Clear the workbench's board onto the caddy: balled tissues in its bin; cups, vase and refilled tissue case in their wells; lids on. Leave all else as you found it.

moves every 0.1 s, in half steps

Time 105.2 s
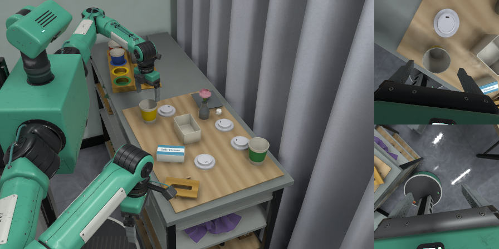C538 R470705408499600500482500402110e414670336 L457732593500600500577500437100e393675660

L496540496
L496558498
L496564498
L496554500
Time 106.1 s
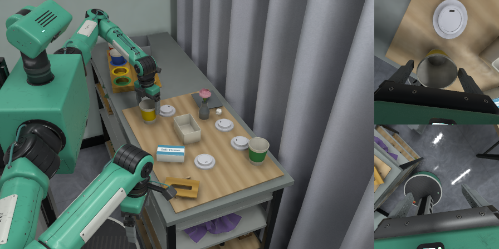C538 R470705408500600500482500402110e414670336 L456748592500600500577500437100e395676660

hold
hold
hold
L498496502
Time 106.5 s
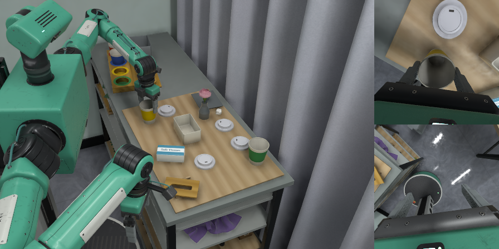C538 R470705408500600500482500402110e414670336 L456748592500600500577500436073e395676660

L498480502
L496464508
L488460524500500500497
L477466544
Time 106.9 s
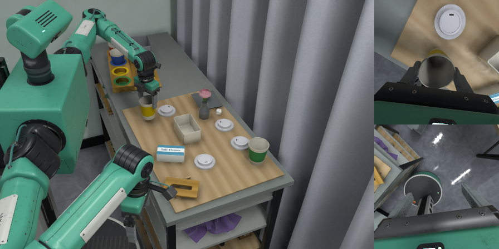C538 R471705407499600500482500402110e414670336 L456742595500600500577500436071e390676660

L465474570e396520493
L457484587e376532486
L453488595
L453488595
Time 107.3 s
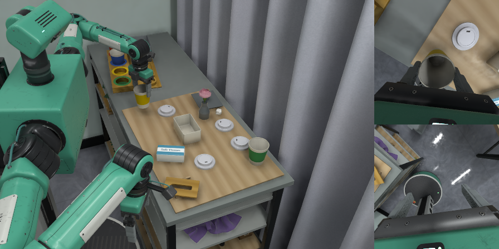C538 R470705408500600500482500402110e414670336 L447738611500600500577500436071e366682657

L453490595
L455490595e410518467
L453488595e424520465
L453488595e432514467
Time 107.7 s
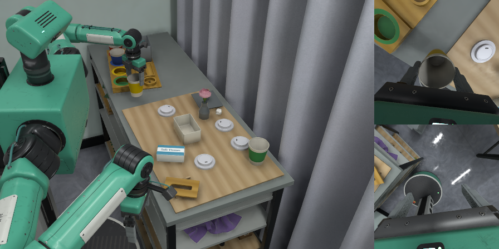C538 R470705408499600500482500402110e414670336 L439737629500600499577500436071e347686649

L453488597e442508469
L453488597e450510471
L455488595e460506475
L455490595502498500500e468504480
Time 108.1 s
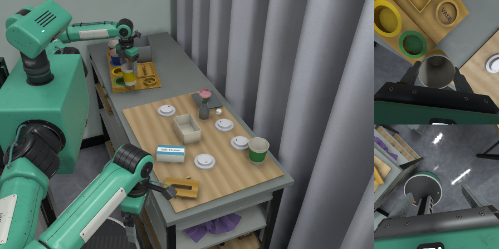C538 R470705408499600500482500402110e414670336 L428734652500600499577499436071e336688643

L455488593e474500484
L457488589e486500490
L463490572
L475492550
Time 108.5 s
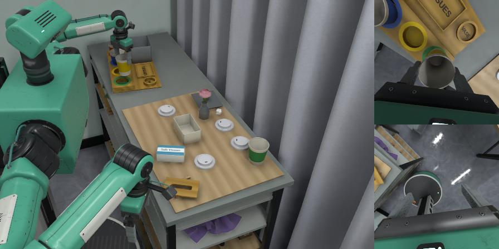C538 R470705408499600500482500402110e414670336 L420732669500600499577499437071e332688640

L486496526
hold
hold
hold
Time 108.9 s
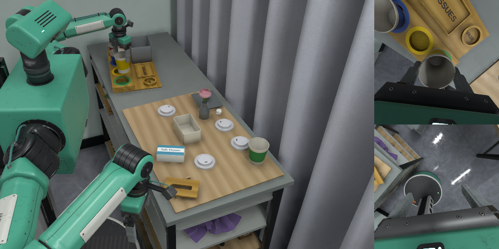C538 R470705408499600500482500402110e414670336 L417732674500600500577500437071e332687640

hold
L490502516
L482506536
L469510558e502504500
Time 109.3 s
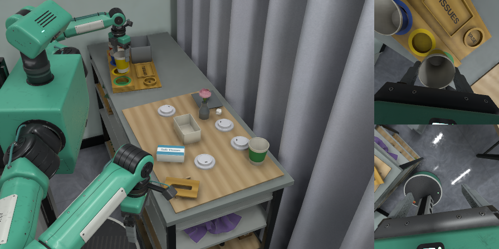C538 R471705408499600500482500402110e414670336 L416732676500600500577500437071e331687640

L465514570e502508500
L471522556
L482530534
L490532514
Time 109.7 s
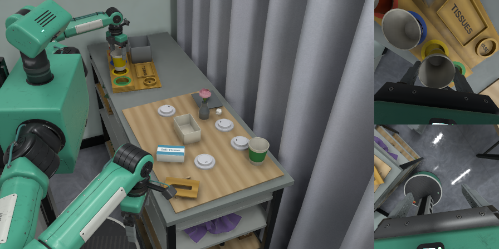C538 R470705408500600500482500402110e414670336 L410737689501600499577499437071e332688640

L496530502
L498530498
L498530498
L498528500
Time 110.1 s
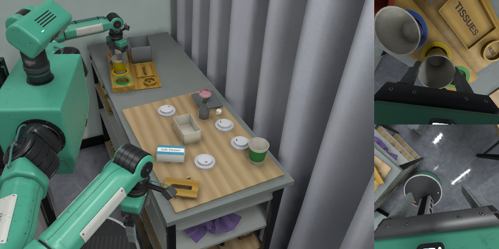C538 R470705408499600500482500402110e414670336 L410743689500600500577500437071e331688640

L498526500e502510500
L498516498
hold
hold
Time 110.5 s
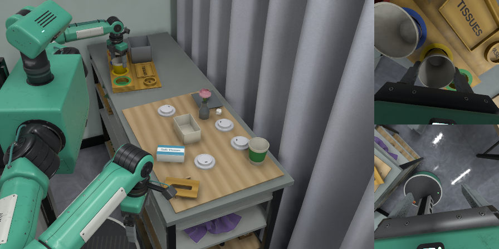C538 R470705408500600500482500402110e414670336 L410748689500600500577500437071e331690639

hold
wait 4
L498496498500500500514
L498492498
L500472498
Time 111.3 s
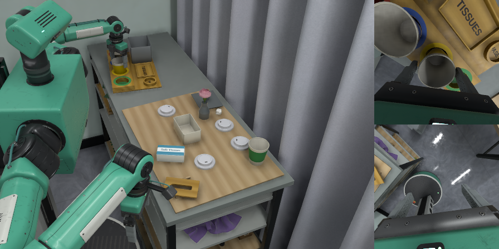C538 R470705408499600500482500402110e414670336 L410747689500600500577500437085e331690639

L502454496500502500500
L510446488500504500500
L522448474500506500500e508496506
L545462453500512500500e518498512
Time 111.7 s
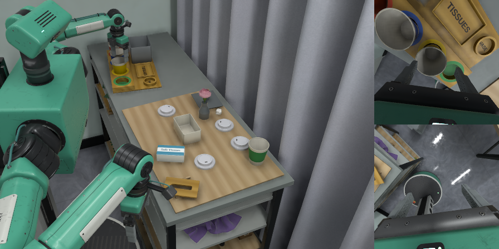C538 R470705408500600500482500402110e414670336 L414736685500600500575500434085e332688640

L565478433500518500515e526496518
L577486421500520500500e536494524
L579488419500520500500e546492529
L579488417500522500500e552490531
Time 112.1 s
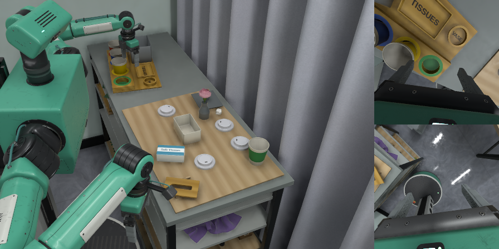C538 R471705408500600500482500402110e414670336 L430734669500600501564500424100e339686645

L579488417498522500500e560492533
L577486417498520500500e566490533
L577486419498520498500e570488531
L579488419500522498500e578484531
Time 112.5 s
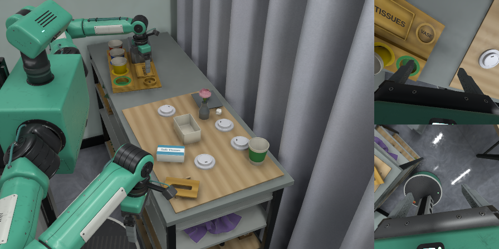C538 R471705408499600500482500402110e414670336 L447731652500600500552500415100e353684652

L579488417500522500500e586482531
L579488417500522500500
L579488419498520498500
L577488419498520498500
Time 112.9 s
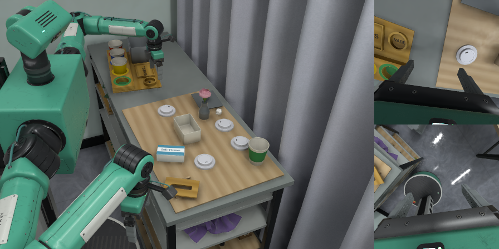C538 R471705408499600500482500402110e414670336 L464729635500600500538500408100e372680658

L577486417500522500500
L577486417500522500500
L579488419500522498500
L579488419498520498500
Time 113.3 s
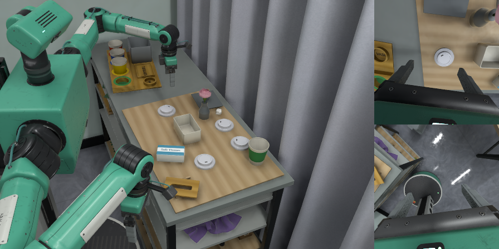C538 R471705408499600500482500402110e414670336 L479727620500600500524500403100e396674660

L577488419498520500500e614472484
L577488419500522500500e616470476
L577486419500522498500e614474468
L577488417500520498500e611478461
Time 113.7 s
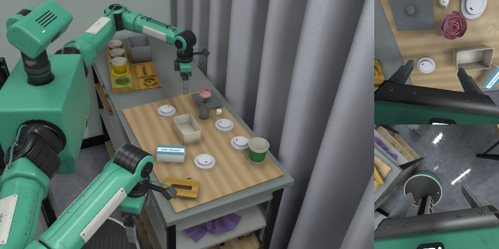C538 R471705408499600500482500402110e414670336 L497725603500600500509500400100e420669655

L577488419500520498500
L577490419500522500500
L579490419500522500500
L579494419500522498500
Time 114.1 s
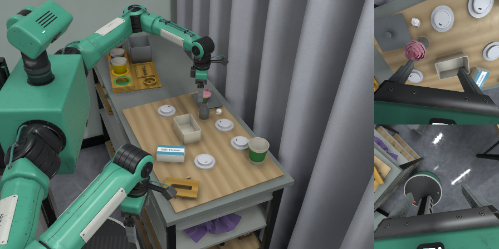C538 R471705408500600500482500402110e414670336 L516723583499600500491500400100e442665645

L577500419498520498500e591492433
L577506419498520498500e587492427
L577510421500522498500
L577512421500522498500
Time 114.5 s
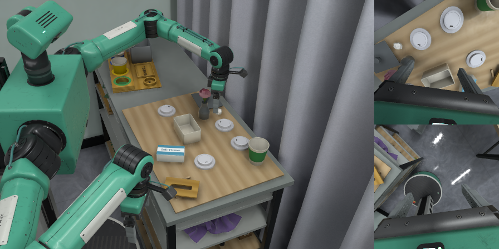C538 R470705407500600500482500402110e414670336 L533724566499600500476500403100e461664630

L577512421500520498500
L577514421500520498500
L577514421500522498500
L577514423500522498500e563514393
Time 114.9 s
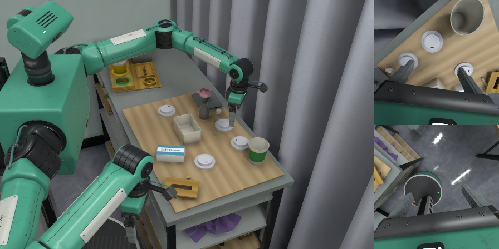C538 R471705407500600500482500402110e414670336 L550728549499600500461499408100e476667610

L577514423500520498500e556508387
L577514423500520498500
L573514427500520498500
L559510441500516498500
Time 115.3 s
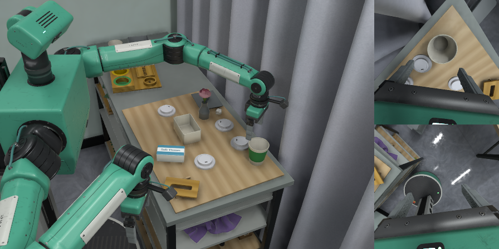C538 R471705407499600500482500402110e414670336 L566731532499600500448499415100e487670586

L543506461500512498500
L522500482
L506500498
hold
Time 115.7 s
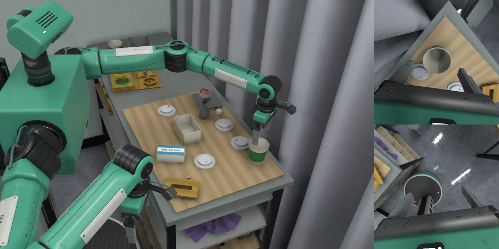C538 R470705407500600500482500402110e414670336 L571732528500600500445499417100e489672574

hold
hold
hold
L496498504
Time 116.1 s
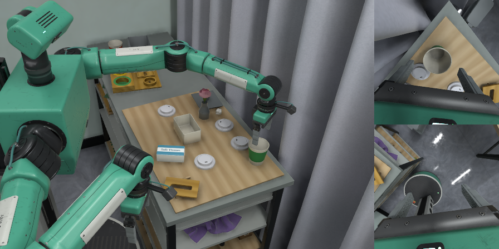C538 R471705407499600500482500402110e414670336 L571732528500600500445500417100e489672575

hold
hold
hold
hold
L494518500
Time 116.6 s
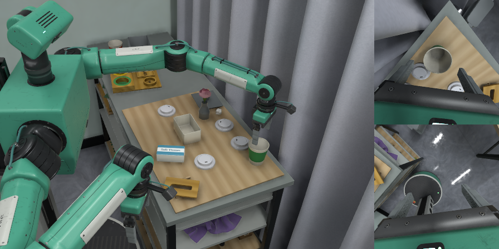C538 R470705407499600500482500402110e414670336 L571732529500600500445500416100e489672575

L492540498
L492558500
L494560500
L496552500e502528486
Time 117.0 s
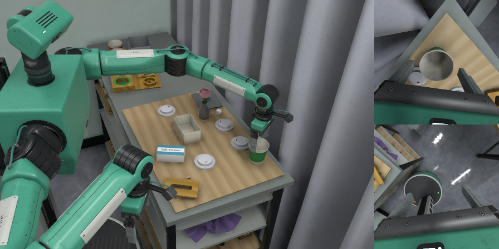C538 R471705407499600500482500402110e414670336 L570743528500600500445500416100e489678575

L498536500e502518484
L498516502
L496504504502500500500
hold
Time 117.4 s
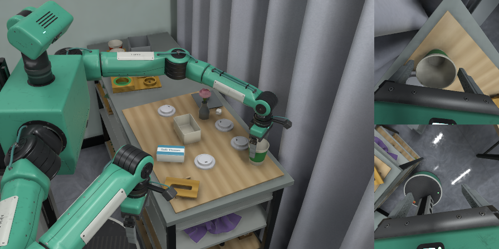C538 R470705407499600500482500402110e414670336 L570748528500600500445500416100e489680574

L498498502500500500469
hold
hold
hold
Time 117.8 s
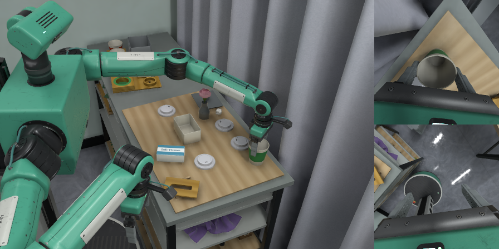C538 R471705407500600500482500402110e414670336 L570748528500600500445500416076e489680574

L496494502
L494478502
L490460508
L474454524
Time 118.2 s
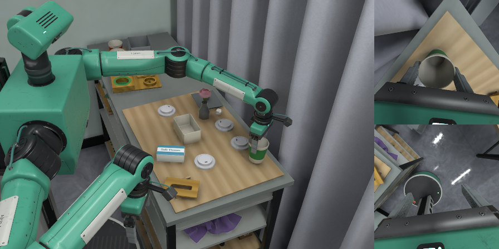C538 R471705407499600500482500402110e414670336 L569745528500600500445500416072e489678576

L455460539500500500497
L437466559e475470596
Re500494500 L423474569
L417476575
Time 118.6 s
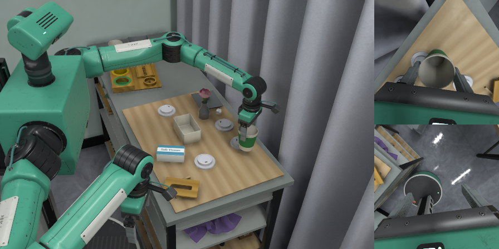C538 R470705407499600500482500402110e414670336 L557737539500600501445501416071e484671596

L417476575
L417478575
L417476573
L417476575
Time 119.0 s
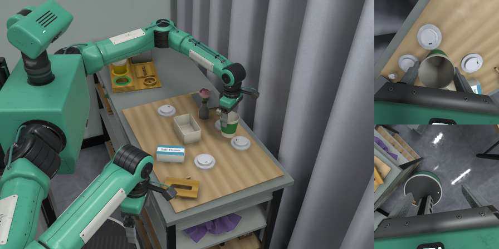C538 R470705407499600500482500402110e414670336 L540732554501600501445501416071e472668617

L417478575
L417478575498500502500e429490577
L417480575
L415486575
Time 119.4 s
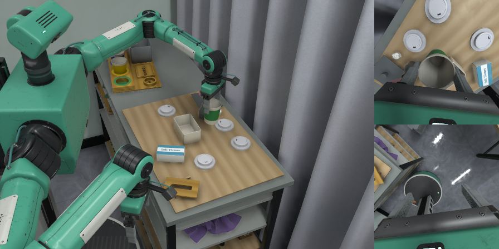C538 R470705407499600500482500402110e414670336 L523728570500600500445500416071e456666635

L415492575
L415496577
L415500577
L417500575e403506551
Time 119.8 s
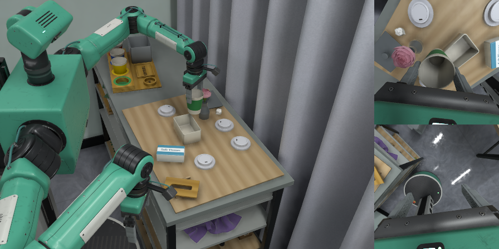C538 R470705407499600500482500402110e414670336 L505727586500600500445500417071e436668648

L417500575
L417502575
L415504575
L415504575
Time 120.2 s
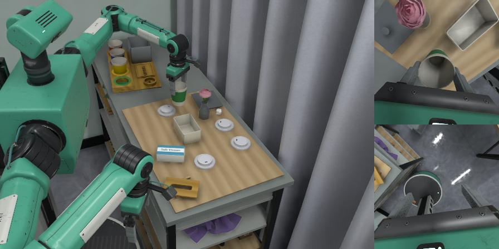C538 R470705408499600500482500402110e414670336 L487728601500600500445500417071e413671657

L417504573
L417504573
L417504573
L417504575
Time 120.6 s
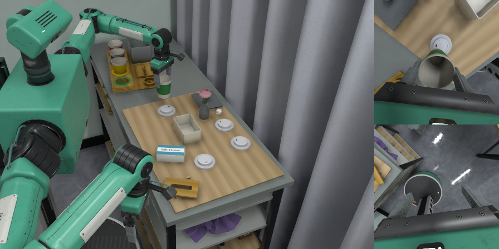C538 R470705408499600500482500402110e414670336 L470729617500600500445500417071e387676660

L415504575
L415502575e386526480
L417502573e392530475
L417504573e396526469
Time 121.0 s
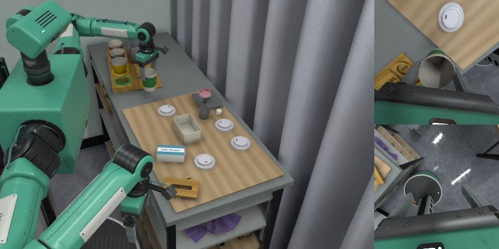C538 R470705408499600500482500402110e414670336 L452730633500600500445500417071e362682656

L417506573e404520465
L417504573e411518461
L421502569e423514461
L435502557e442508467
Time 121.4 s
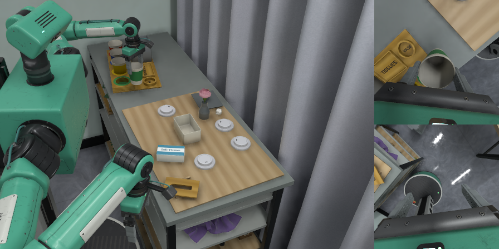C538 R470705408499600500482500402110e414670336 L437731646500600499445500417071e343685647

L453502539e458510475
L476500520
hold
hold
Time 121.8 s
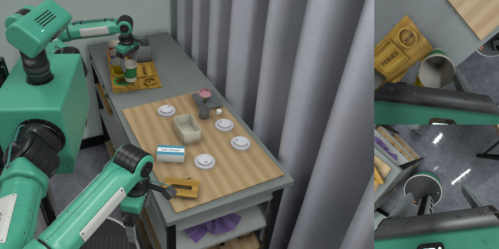C538 R470705408499600500482500402110e414669336 L429732653500600500445500417071e337687644

L498498500
L496498502
L484502514
L468506528
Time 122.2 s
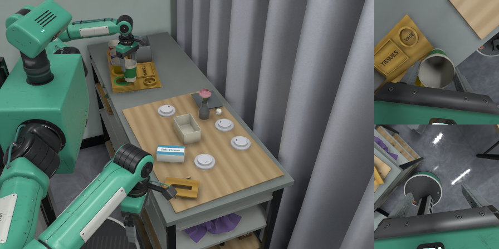C538 R471705408499600500482500402110e414669336 L428732654500600500445500417071e336687643

L449510543
L439514551e458508469
L449522541
L468530526
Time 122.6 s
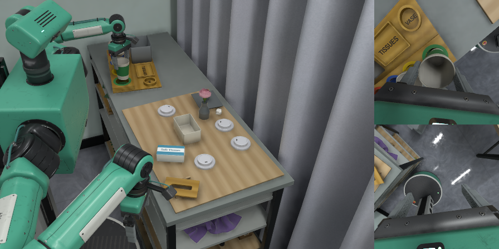C538 R470705408500600500482500402110e414669336 L418735663500600500445500416071e329688638

L486534512
L496532504
L498530500e502506500
L498530498e498508498
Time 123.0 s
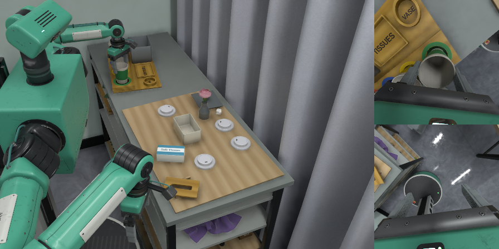C538 R470705408499600500482500402110e414669336 L416743665500600500445500417071e328688637

L498530498e502504500
L498526500e502504500
L498516500
hold
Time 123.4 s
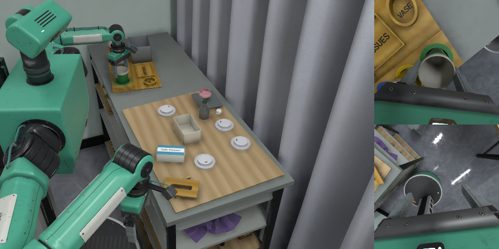C538 R470705408500600500482500402110e414669336 L416748665500600500445500416071e328689637

hold
L498500500500500500514
L498494500
L500476498
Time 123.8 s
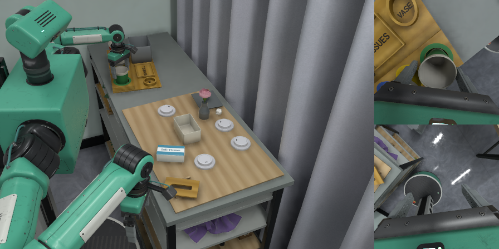C538 R470705408499600500482500402110e414669336 L416748665500600500445500416085e327689636

L502456496
L506446488e504496504
L514450474500498500500e512500508
L533468448500494500500e518502514
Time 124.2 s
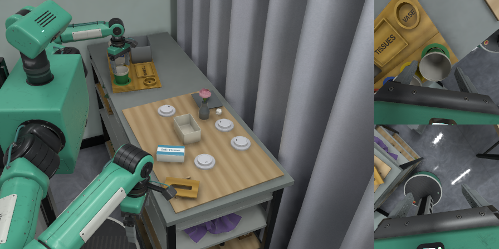C538 R470705408499600500482500402110e414669336 L418738663500600500445500416085e328688637

L547486427500490500497e530496522
L557496413500490500500e544494531
L559500407498490500500e552494535
L559500405498488500500e559492539
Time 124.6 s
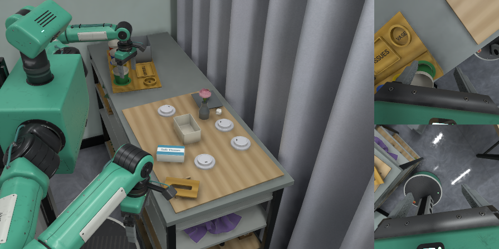C538 R470705408500600500482500402110e414669336 L427737648500600501451500413082e337687643

L557502405500488498500e567490539
L557502403500490498500e579492539
L555500403498490500500e585486541
L553500405498488500500e597478539
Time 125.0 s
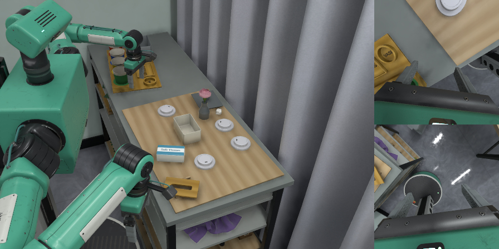C538 R471705408500600500482500402110e414669336 L440737628500600501458501409082e353685652

L553502403498488500500e608476537
L553502401498488498500e620474530
L549502401498488498500
L547500401500490500500
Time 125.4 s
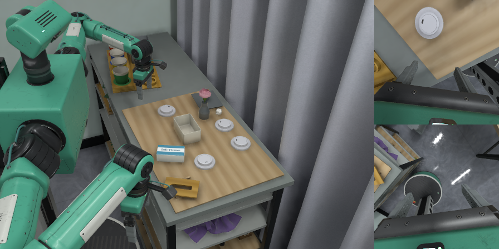C538 R471705408500600500482500402110e414669336 L453738605500600500467500406082e378679659

L547500399500490500500
L547502397498488500500
L543502399498488498500
L541502399498488498500e644472466
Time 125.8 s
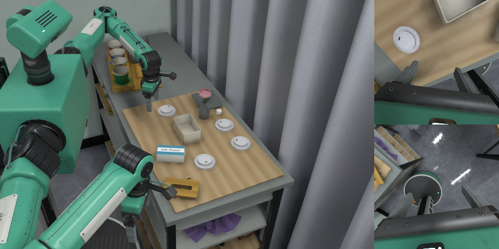C538 R471705408499600500482500402110e414669336 L462738586499600501474500403082e409673658

L541500397498490500500
L541500397498490500500
L539502397500488500500
L537502396500488498500e625486426
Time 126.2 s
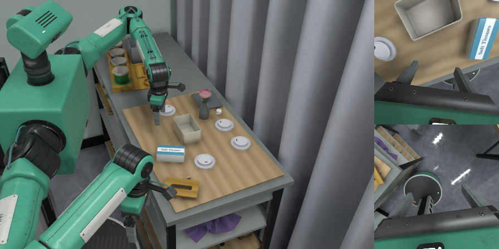C538 R471705407499600500482500402110e414670336 L471739564499600500482500402082e440668646

L535500396498490498500e613486418
L535500396498490498500e603492413
L533502400498488500500e591498413
L527500420498490500500
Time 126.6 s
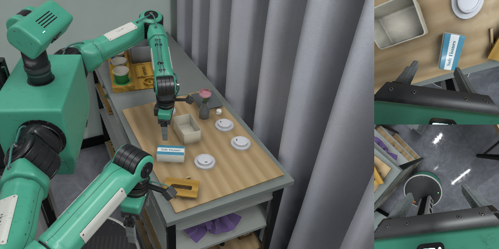C538 R470705407499600500482500402110e414670336 L480740542500600501490501401082e462666628

L519500444
L508498472500498498500
hold
hold
